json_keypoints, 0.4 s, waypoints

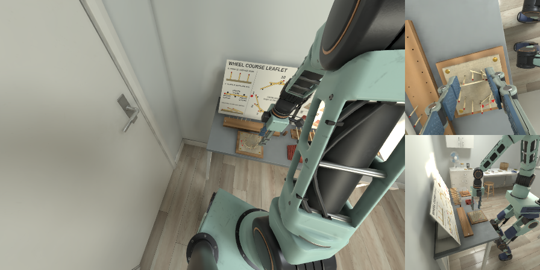R 429 75 84, 0 0 -100, -96 -27 0, 46. Camera -18 168 649, 48 26 -84, 47 -88 0
{"arm": {"points": [428.9, 75.2, 203.5, 460.5, 83.5, 83.4, 397.0, 65.8, 83.6]}}

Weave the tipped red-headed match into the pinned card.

{"arm": {"points": [429.1, 75.2, 200.9, 458.8, 82.9, 80.9, 399.4, 66.4, 81.0]}}
